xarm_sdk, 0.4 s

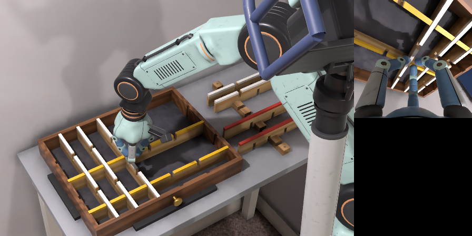R 464 244 84, 7 2 -100, 7 100 2, 12, tips 0 -16 146, 10 7 145, -11 7 145. Base. Camera -369 746 1137, 57 -44 -69, -58 -81 3
arm.set_servo_cartesian([463.9, 244.5, 84.2, 178.8, 4.0, 176.0])
arm.set_gripper_position(69)
arm.move_thumb(0.0, -16.2, 146.1)
arm.move_index(9.7, 7.2, 144.6)
arm.move_middle(-10.7, 7.4, 145.4)
base.move(0.0, 0.0, 0.0)

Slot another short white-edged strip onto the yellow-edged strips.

arm.set_servo_cartesian([479.6, 178.7, 131.8, 171.5, 14.0, 163.7])
arm.set_gripper_position(116)
arm.move_thumb(0.0, -18.2, 146.1)
arm.move_index(15.0, 8.6, 146.8)
arm.move_middle(-14.5, 9.3, 146.5)
base.move(-0.1, 0.0, 0.0)
